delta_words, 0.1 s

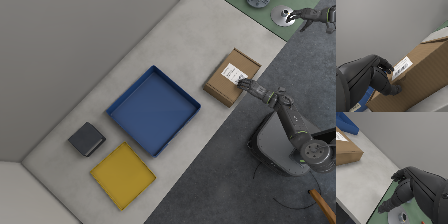R 631 984 710, -24 97 6, -85 -24 47, 75, tips 13 -5 105, 18 83 105, 3 83 105, -11 83 102, -24 83 88. L 380 1065 425, -49 79 36, 63 61 -47, 41, tips 12 -12 105, 17 -66 105, 4 -66 105, -10 -66 102, -23 -68 91. Base. Camera 1986, 1 96 26, 100 -1 0

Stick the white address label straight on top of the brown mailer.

R right 0 close 1t500500500i500500500m500500500l500500500 L right 1 up 16 near 4 tipnear 3 cw 1 tipright 4 close 1t500500500i500500499r500500500l500500500 B500500500
